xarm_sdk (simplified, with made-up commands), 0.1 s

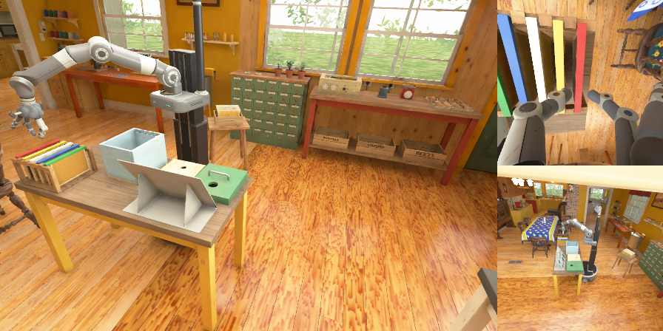R 711 -353 242, 3 -14 -99, 22 -96 14, 28, tips 0 -27 176, 30 125 157, 0 24 178, -30 125 157. Base. Camera 1246 1311 844, -75 -44 -49, -53 85 4
arm.set_servo_cartesian([710.8, -352.7, 242.1, 172.0, 0.0, 13.0])
arm.set_gripper_position(156)
arm.move_thumb(0.0, -27.1, 175.9)
arm.move_index(30.3, 124.9, 156.8)
arm.move_middle(0.0, 24.2, 178.0)
arm.move_ring(-30.3, 124.7, 156.9)
base.move(0.0, 0.0, 0.0)

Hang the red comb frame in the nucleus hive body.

arm.set_servo_cartesian([709.3, -352.8, 243.3, 171.9, -0.2, 13.0])
arm.set_gripper_position(157)
arm.move_thumb(0.0, -27.0, 176.0)
arm.move_index(30.3, 124.9, 157.0)
arm.move_middle(0.0, 24.5, 178.1)
arm.move_ring(-30.3, 124.3, 157.9)
base.move(10.7, 0.0, 0.0)
